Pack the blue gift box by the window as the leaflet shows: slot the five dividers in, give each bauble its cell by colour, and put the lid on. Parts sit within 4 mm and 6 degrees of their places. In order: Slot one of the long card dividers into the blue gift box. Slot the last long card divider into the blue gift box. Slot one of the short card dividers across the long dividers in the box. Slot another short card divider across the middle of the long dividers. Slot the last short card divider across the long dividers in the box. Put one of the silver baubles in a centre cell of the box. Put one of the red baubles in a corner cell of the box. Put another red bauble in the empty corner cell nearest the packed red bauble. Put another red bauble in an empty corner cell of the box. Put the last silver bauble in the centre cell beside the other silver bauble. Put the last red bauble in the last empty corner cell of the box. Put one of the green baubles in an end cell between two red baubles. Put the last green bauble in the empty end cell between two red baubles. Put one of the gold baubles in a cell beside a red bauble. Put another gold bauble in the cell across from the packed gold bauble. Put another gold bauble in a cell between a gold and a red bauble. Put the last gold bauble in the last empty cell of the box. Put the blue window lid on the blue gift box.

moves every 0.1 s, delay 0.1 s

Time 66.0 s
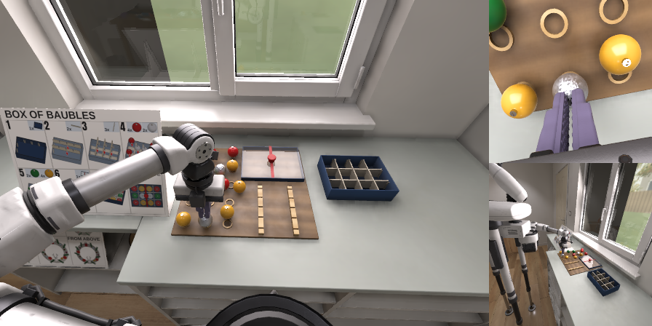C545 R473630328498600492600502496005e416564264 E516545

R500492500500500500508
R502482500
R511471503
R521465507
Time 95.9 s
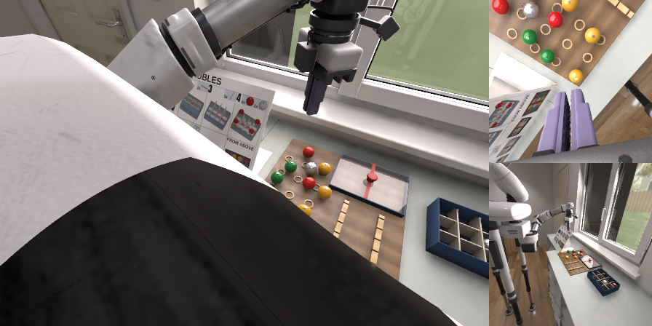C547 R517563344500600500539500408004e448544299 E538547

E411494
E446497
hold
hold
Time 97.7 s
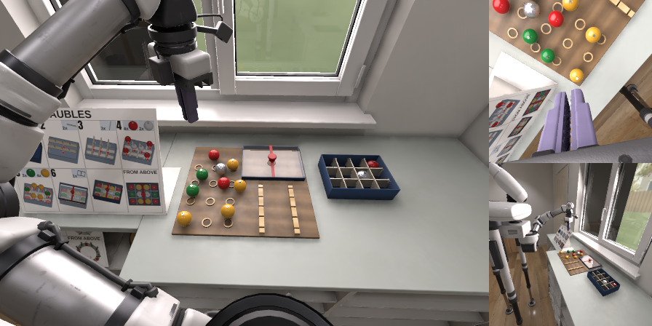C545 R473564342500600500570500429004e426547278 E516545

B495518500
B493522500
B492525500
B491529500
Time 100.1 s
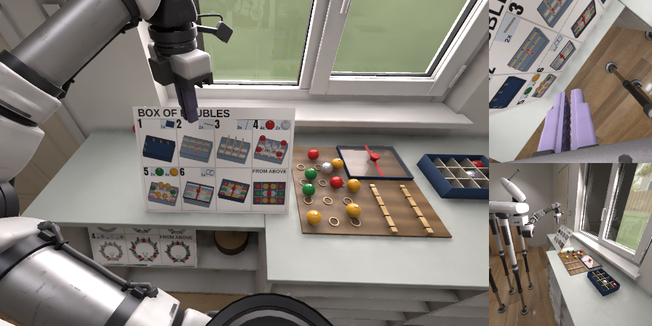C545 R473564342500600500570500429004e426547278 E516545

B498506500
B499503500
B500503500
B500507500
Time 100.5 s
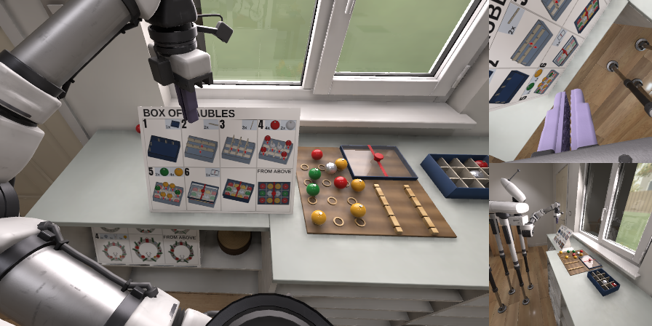C545 R473564342500600500570500429004e425547278 E516545

B500512500
B500517500
B500522500
B499525500
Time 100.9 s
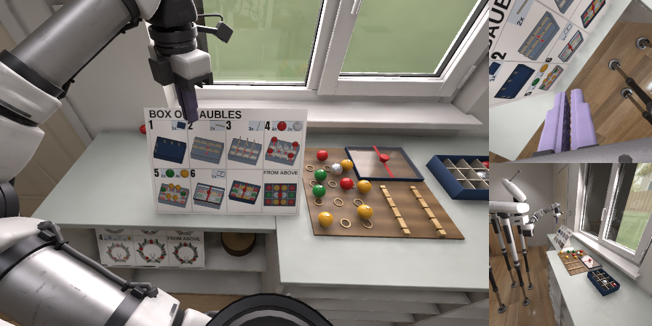C545 R473564342500600500570500429004e426547277 E516545

B499529500
B500532500
B500535500
B500537501
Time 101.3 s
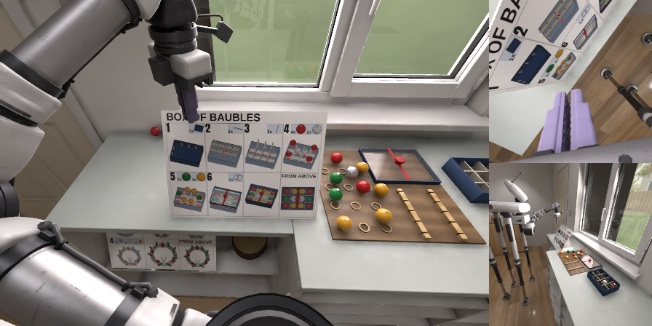C545 R473564342500600500570500429004e425547278 E516545

B499540501
B499541500
B499542500
B500543500
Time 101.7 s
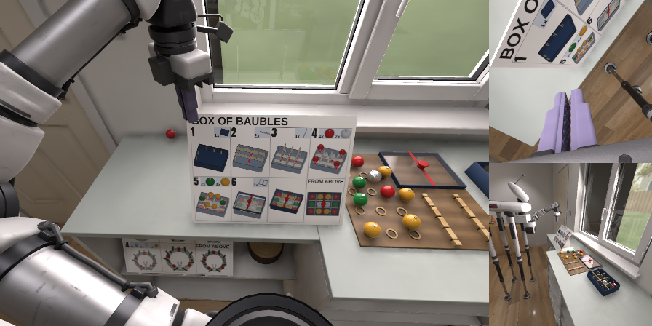C545 R473564342500600500570500429004e425547278 E516545

B500544500
B500544500
B499543500
B499541500
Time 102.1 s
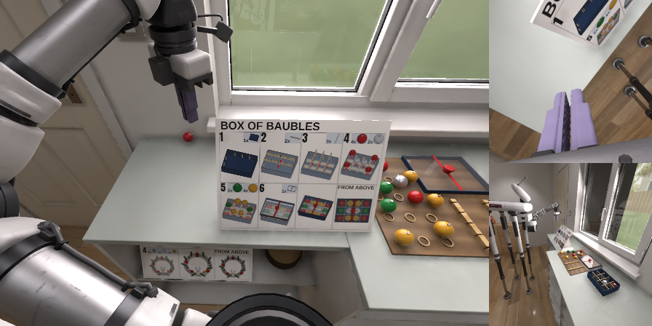C545 R473564342500600500570500429004e426547278 E516545

B500539500
B500537500
B500534500
B499531500
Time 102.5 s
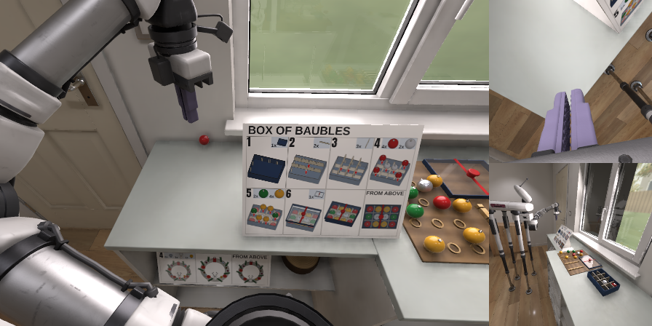C545 R473564342500600500570500429004e427547277 E516545

B499528501
B500525501
B500520500
B500516499
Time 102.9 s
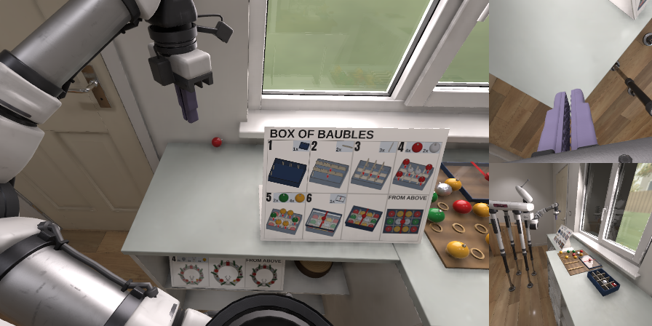C545 R473564342500600500570500429004e426547278 E516545

B500512500
B500507500
hold
hold
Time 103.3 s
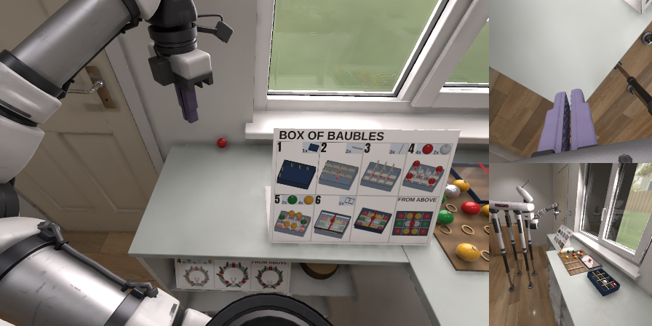C545 R473564342500600500570500429004e426547278 E516545

hold
hold
hold
hold
R501506506502498500540e501494496
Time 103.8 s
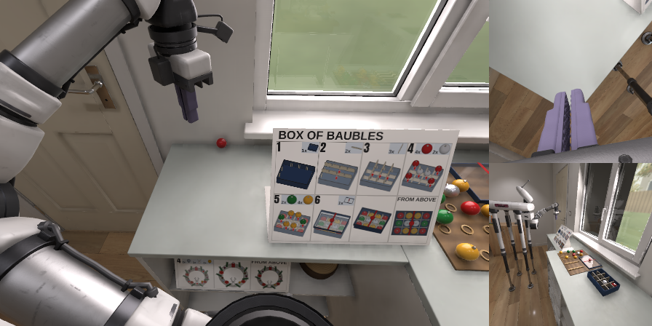C545 R473564342500600500570500429004e425547278 E516545

R501512513505495500540e501491491
R502520520508492501540e499497494
R503527527511490501540e497507500
R504532532513489500540e496513504
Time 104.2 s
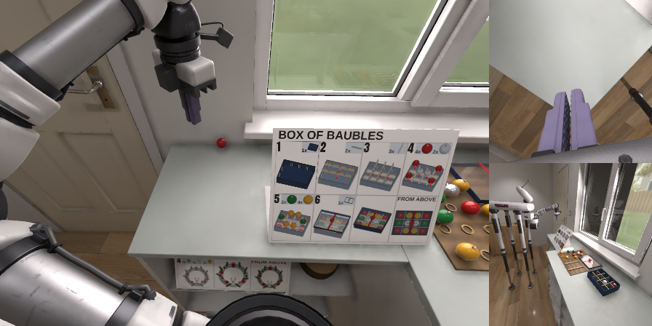C545 R474569347499600507575505434009e426545276 E516545

R504534534514488499527e495515504
R504535535514487498500
R504535535514488498500
R504535534515488498500
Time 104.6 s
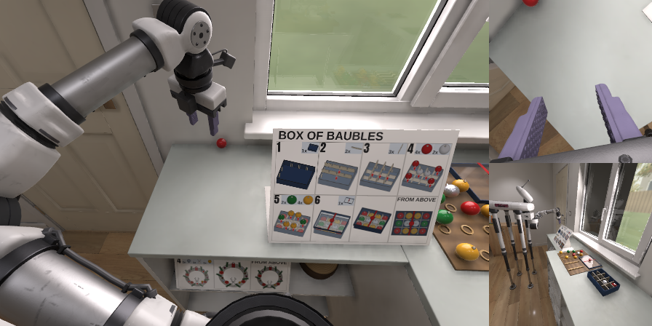C545 R476585364497596527587516453051e424553279 E516545

R504535534515488497500
R504536535515489496500
R505537535515489496500
R505537535515489495500
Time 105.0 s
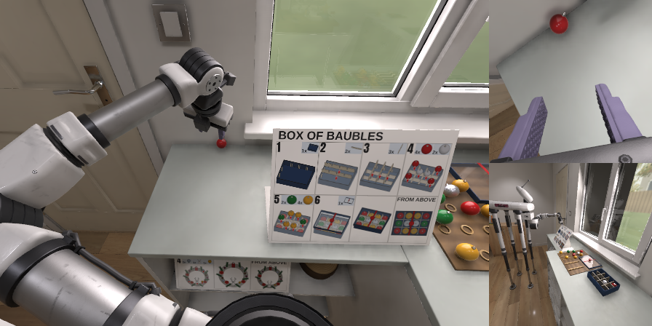C545 R477599377495590544593520470051e423560282 E516545

R504536535515489494500
R504536535514490494500
R504535534514491494500
R503530529512492495500
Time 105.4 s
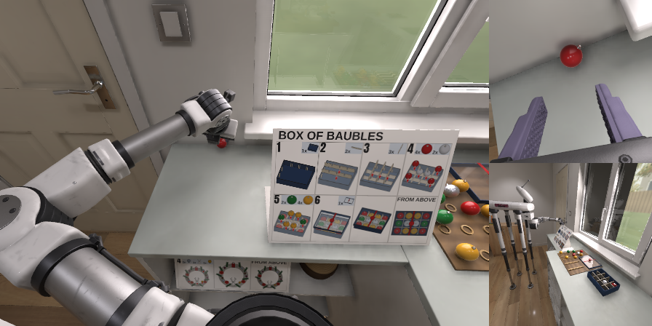C545 R479617394493578562598515492051e424576289 E516545

R503524523510493496500
R502517516507495497500
R501511510505498498500
R500505504503499499500
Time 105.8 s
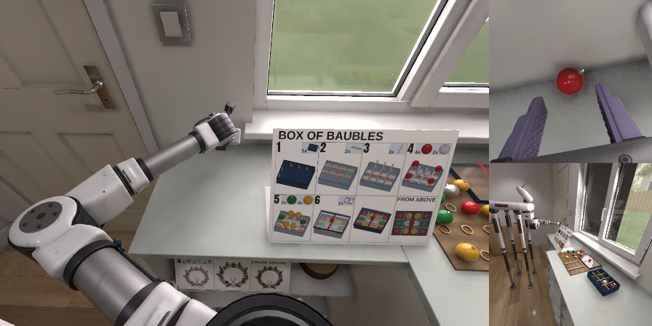C545 R480626402492570571600510502051e426585292 E516545

hold
R500500500
hold
R500500501500501500497
R499502502499503501496
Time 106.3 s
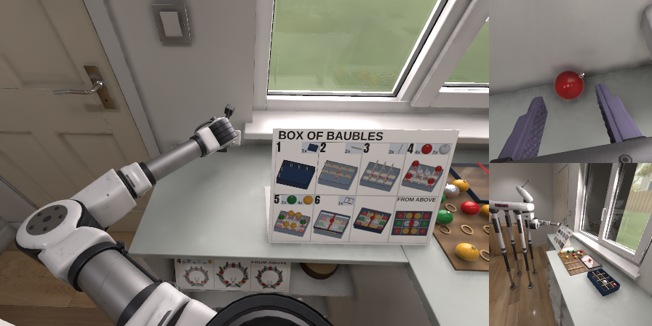C545 R480627403492569572600509502051e426586292 E516545

R497504503497505502500
R496508506496508503500
R495511507495511504500
R495511506495511504500
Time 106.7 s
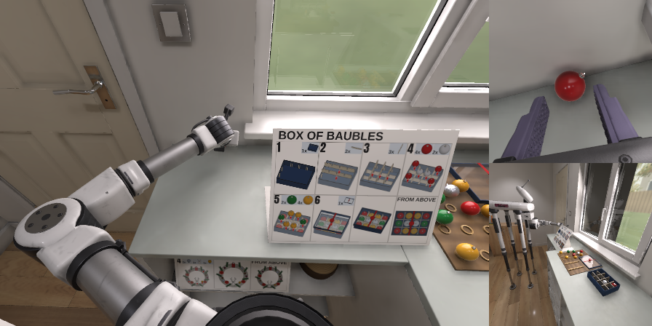C545 R479629405496572570599513493047e426584293 E516545

R497509505496509503500
R498509506497506502500
R499510507498504502500
R500511508
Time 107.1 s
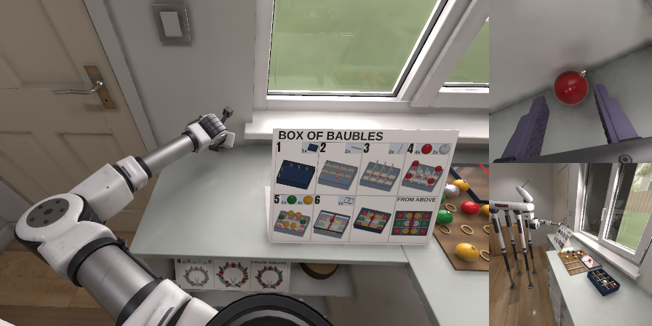C545 R478633408501575566597516480047e427583295 E516545

R500511509
R499509509
R500507507
R501504504
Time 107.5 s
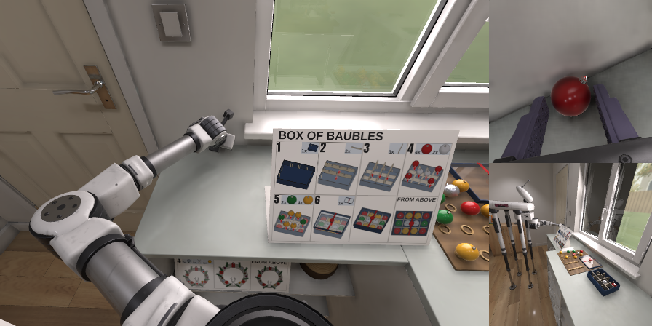C545 R478638412501576566596517479047e429586297 E516545

hold
hold
R499500500500500500497
R499500500500500500496
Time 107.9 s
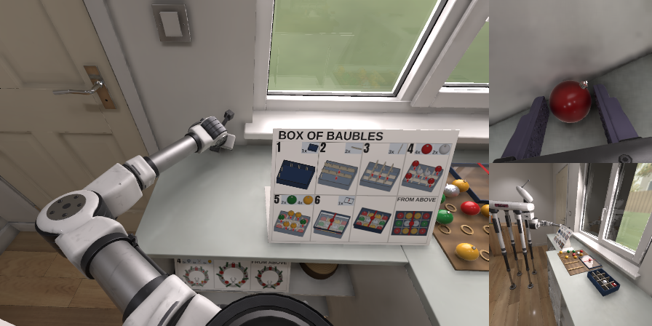C545 R478638412501575566596517479047e429586297 E516545

hold
hold
hold
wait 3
R500500500500500500497
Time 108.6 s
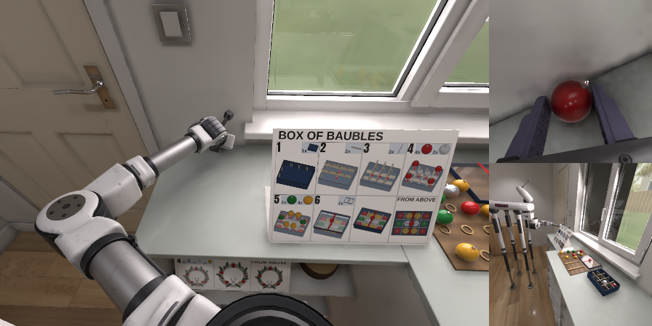C545 R478638412501575566596517479043e429586297 E516545

hold
R500500500500500500497
hold
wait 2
R501494497
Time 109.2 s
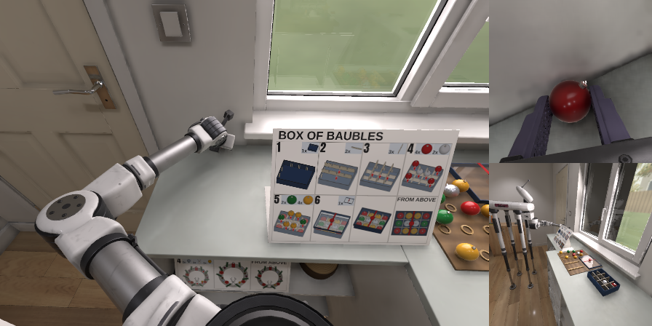C545 R478638412501575566596517479039e429586297 E516545

R501486494
R501476491
R502467488500499499500
R502459484500497497500
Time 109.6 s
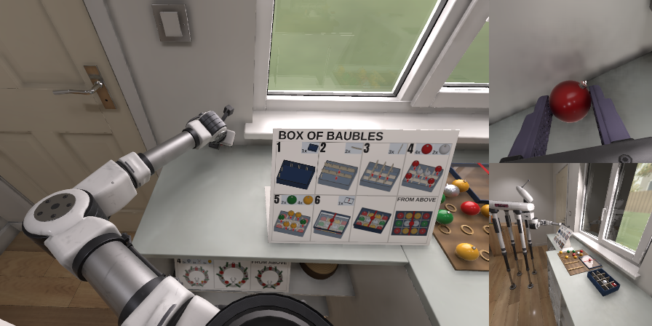C545 R478631409501575566596517479039e428583296 E516545

R502454482500494495500
R502455483501491492500
R503458484501488489500
R502463486500487488500
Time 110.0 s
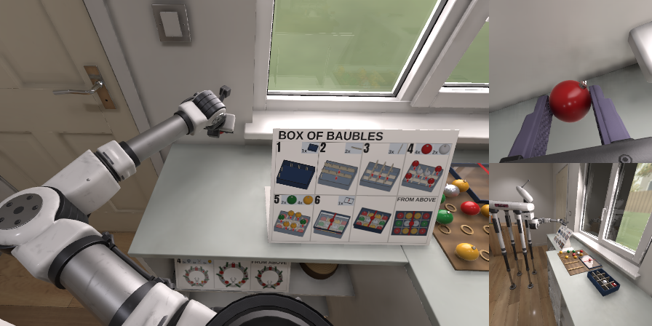C545 R479610401501575567600505492039e424573289 E516545

R502467487500486488500
R502470488501486488500
R502471489501487488500e498489493
R501471489500487488500
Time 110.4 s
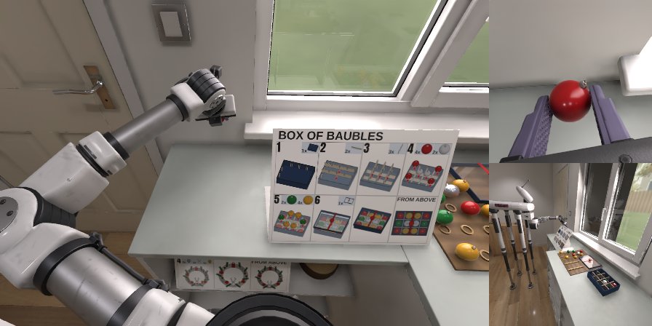C545 R480596395501574567598487513039e423569286 E516545

R502470489500487488500
R502469488501487488500
R502468488501487488500
R501464487500487488500
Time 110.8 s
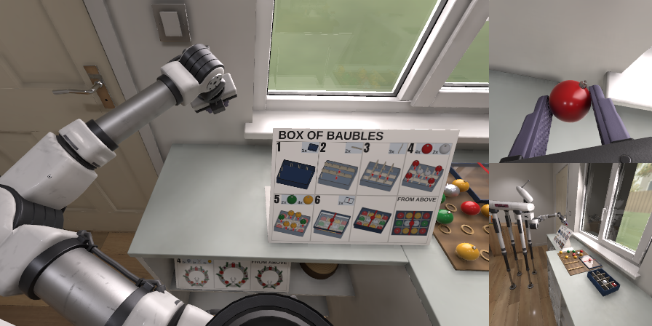C545 R481584391501573568591471529039e423566285 E516545

R502462485500488489500
R502465486500491492500
R502470488500494495500
R501479492
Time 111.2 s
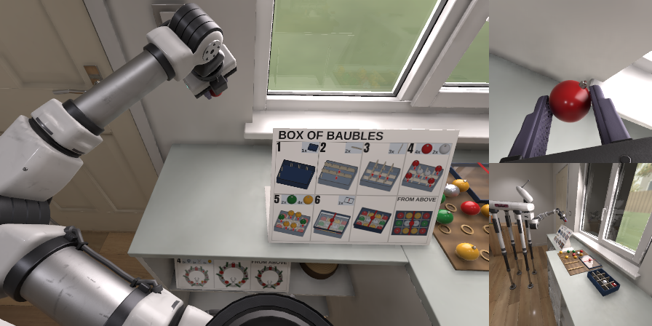C545 R482567384501573568580459543039e424558282 E516545

R501487495500499499500
R500494498
R500498500
hold
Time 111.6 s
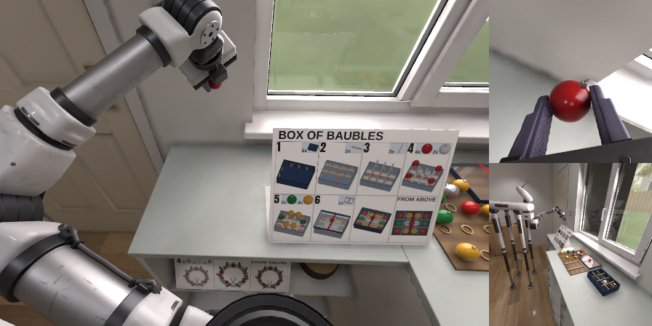C545 R482563383501573568579458544039e424556282 E516545

hold
B500499500
B500496500
B500491500
B500486500
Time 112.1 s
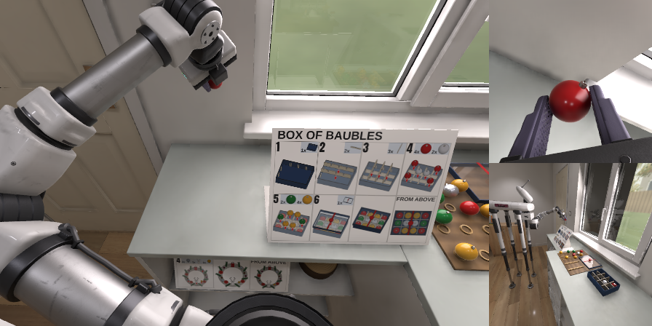C545 R482564383501573568579458544039e424556282 E516545

B500482500
B500478500
B500475500
B501471500
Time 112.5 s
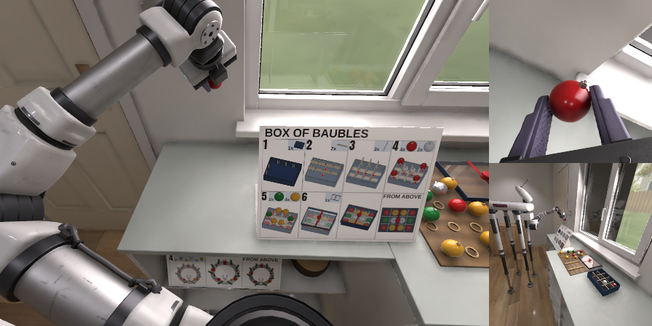C545 R482563383501573568579458544039e424556282 E516545

B501468500
B500464500
B500462500
B500460500
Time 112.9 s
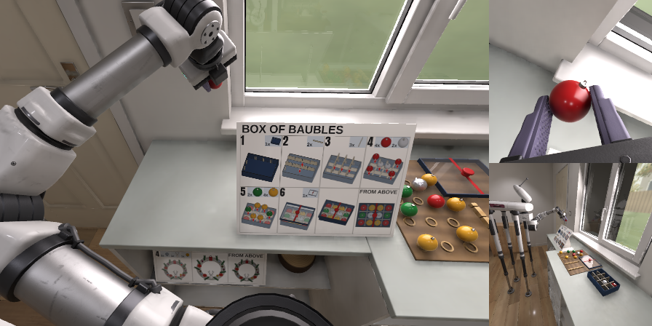C545 R482563383501573568579458544039e424556282 E516545

B501459500
B501457500
B500457500
B500456500
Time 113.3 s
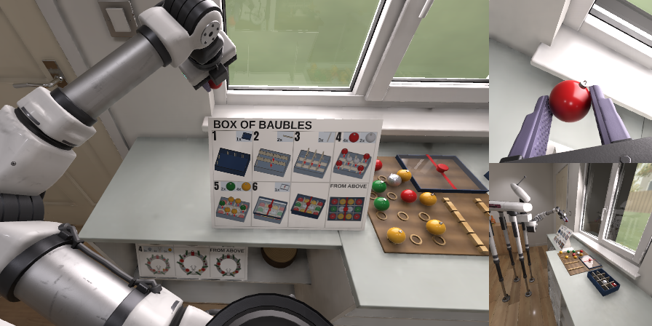C545 R482564383501573568579458544039e424556282 E516545

B500457500
B501457500
B501459500
B500460500
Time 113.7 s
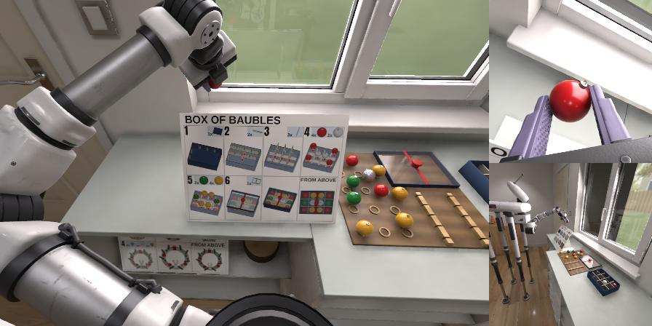C545 R482563383501573568579458544039e424556282 E516545

B500463500
B500465500
B501468500
B500471500
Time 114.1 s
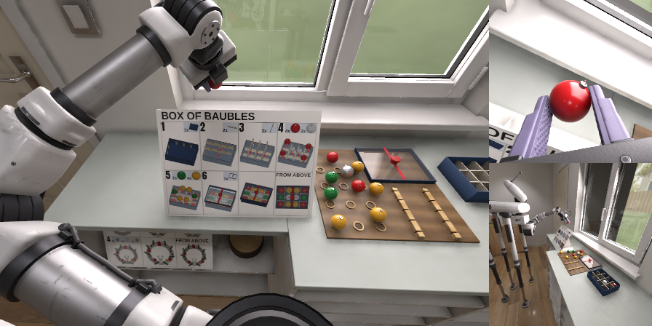C545 R482563383501573568579458544039e424556282 E516545

B500475500
B500479500
B501483500
B500487500
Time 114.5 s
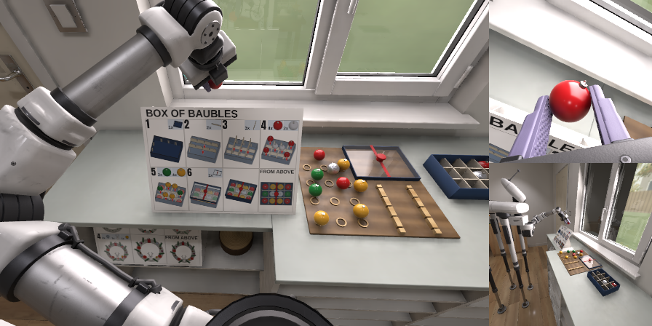C545 R482563383501573568579458544039e423556282 E516545

B500492500
B500496500
B501497500
B502495500
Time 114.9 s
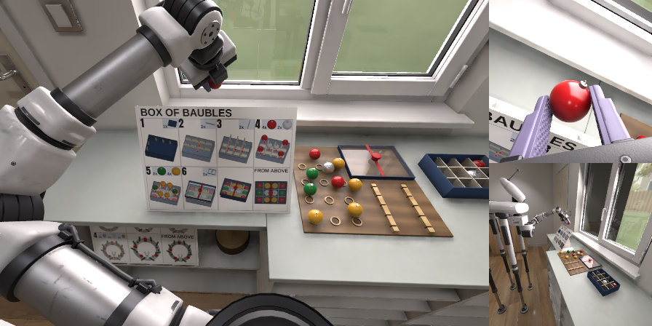C545 R482564383501573568579458544039e424556282 E516545

B503490500
B504485500
B505480500
B506476500
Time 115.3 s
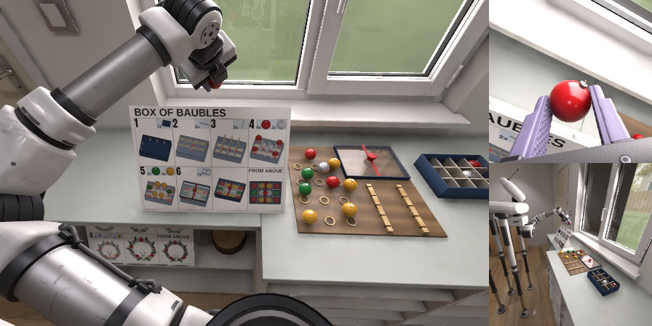C545 R482563383501573568579458544039e424556282 E516545

B508473500
B509470500
B510466500
B510463500
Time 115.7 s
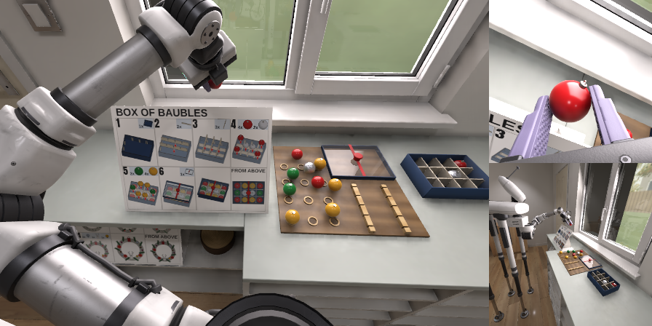C545 R482564383501573568579458544039e424556282 E516545

B511461500
B512459500
B512458500
B512457500
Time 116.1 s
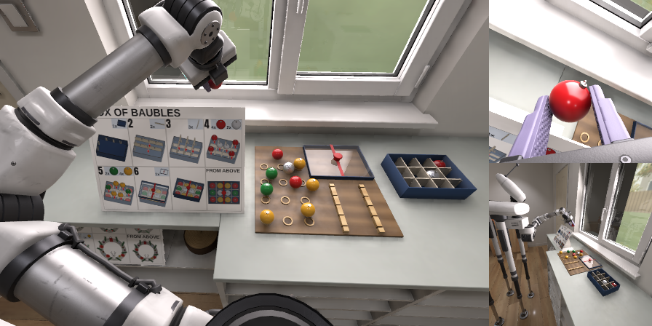C545 R482564383501573568579458544039e424556282 E516545

B512457500
B513457501
B513457501
B512458500
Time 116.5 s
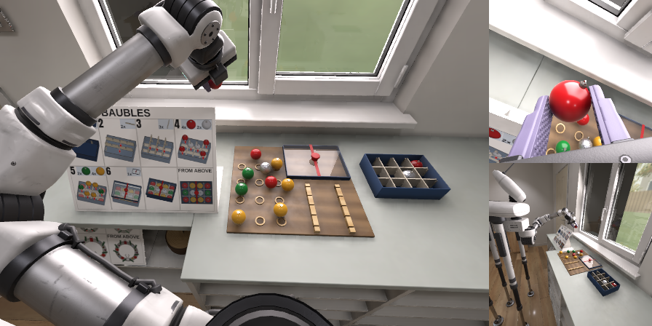C545 R482563383501573568579458544039e422556282 E516545

B511460500
B511462500
B510465500
B509468500
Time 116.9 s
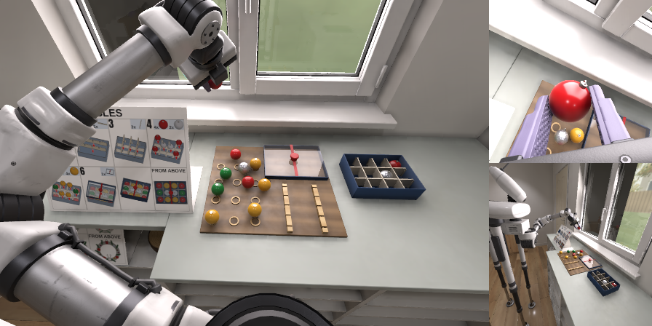C545 R482563383501573568579458544039e424556282 E516545

B508471500
B507474500
B506478500
B505483500
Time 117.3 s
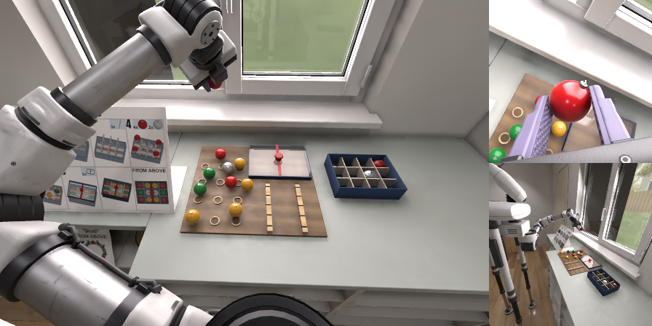C545 R482563383501573568579458544039e424556282 E516545

B504488500
B503492500
hold
hold
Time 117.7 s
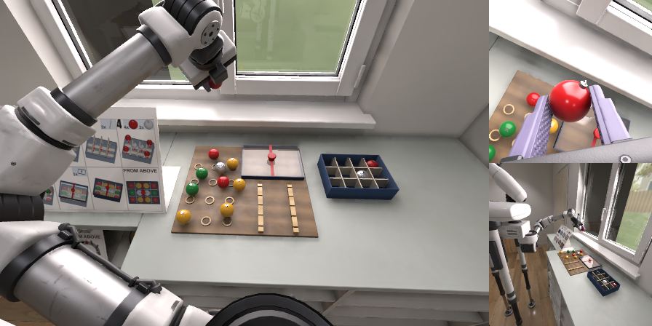C545 R482563383501573568579458544039e424556282 E516545

hold
R500495500499502501500
R501492499498505501500
R499500495497509502500
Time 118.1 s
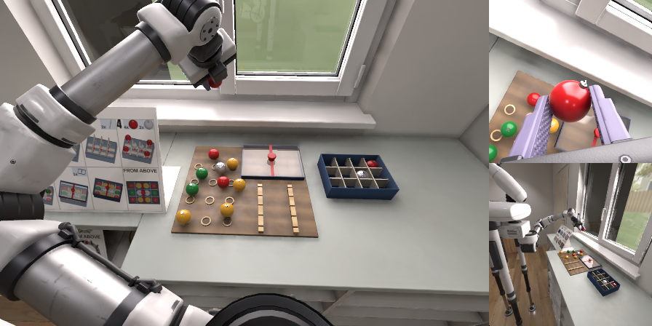C545 R482562382503574567581459542039e424555282 E516545

R497513491496512504500
R497528485495514504500
R496539479495514503500
R494545477496514503500
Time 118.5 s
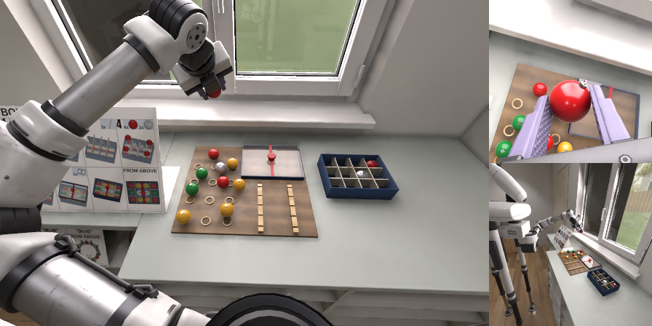C545 R481570377510578562589465530039e422560280 E516545

R494546476496513503500
R495547476496512502500
R496547476497511502500
R495547476498511502500
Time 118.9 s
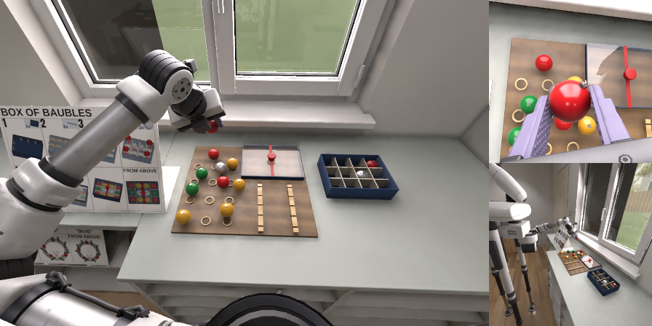C545 R478593366519582554595471512039e416578267 E516545

R495546476498511501500
R495546477498512501500
R495546477497513501500
R495546476498513501500
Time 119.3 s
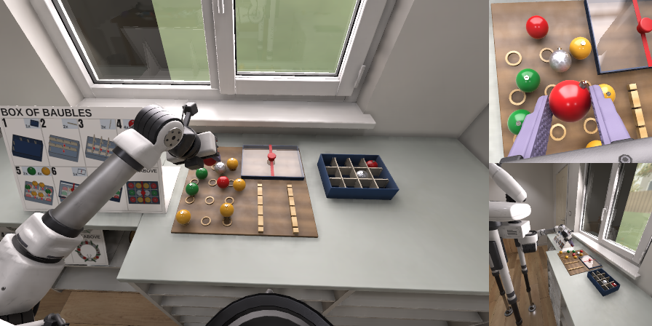C545 R476610357525583549596472497039e414590258 E516545

R495545477498514501500
R496539481499515501500
R497531486499514500500
R498521491499511500500
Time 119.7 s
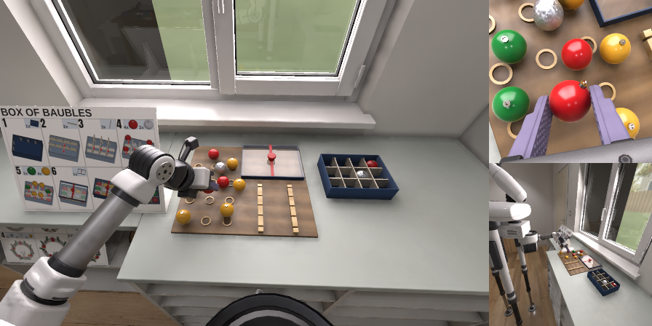C545 R474630347535584541593473475039e416605244 E516545

R499514495499508500500
R499510498500505500500
R500508500
R500505500
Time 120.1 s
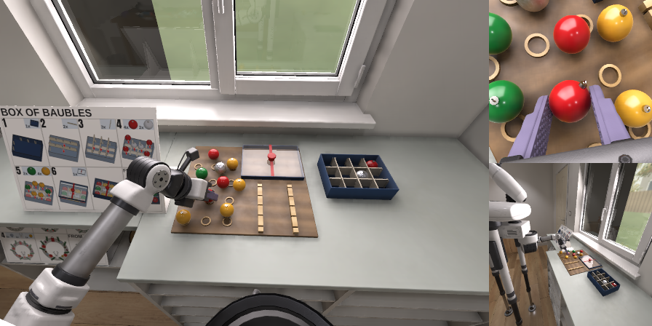C545 R474635346539584537591473468039e417607243 E516545

hold
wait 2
R500500500500500500512
hold
hold
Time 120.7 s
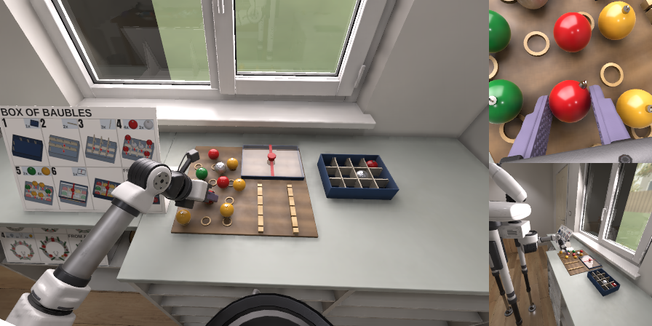C545 R474635346539584537591473468041e417607243 E516545

hold
R498496499
R495490496e500498498
R494485494499500501497
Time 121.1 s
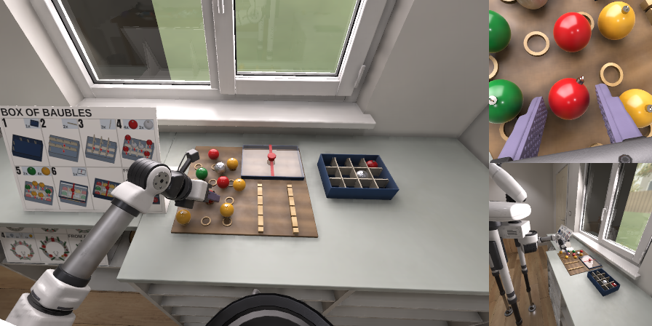C545 R473634346539584537591473468051e417607242 E516545

R494484493499500502496
R495487495497500504500
R499492498495499508500
R502496501493499511500
